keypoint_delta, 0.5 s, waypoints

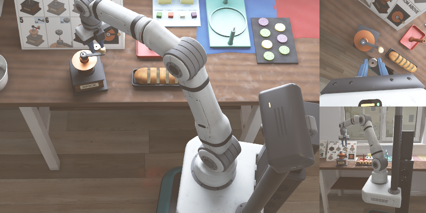R -193 1288 970, 1 100 0, 78 0 63, 27. Base. Camera 1533, 2 87 49, 100 -2 0

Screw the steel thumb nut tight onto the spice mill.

R445511519519500516478501483 B499500501
